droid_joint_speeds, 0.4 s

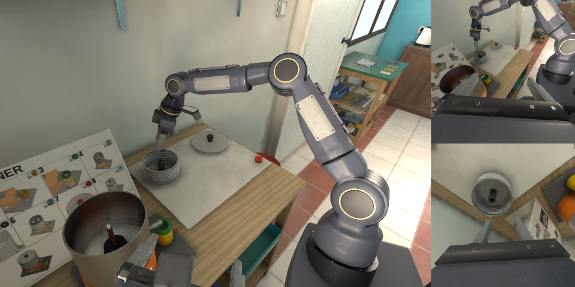R joints 23 44 20 61 -25 58 -29, 652 -343 188, 32 14 -94, -41 91 0, 52. L joints 3 -2 -2 115 46 70 65, 363 103 369, 12 -88 -47, -99 -6 -14, 110. Torso joints 506. Base. Camera 303 266 689, 19 -79 -59, -96 -27 5

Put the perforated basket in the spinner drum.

[0.14, 0.17, -0.04, -0.03, 0.02, -0.24, -0.05, 0.53, 0.00, 0.00, 0.00, 0.00, 0.00, 0.00, 0.00, 0.00, 0.000, 0.000, 0.000, 0.000]
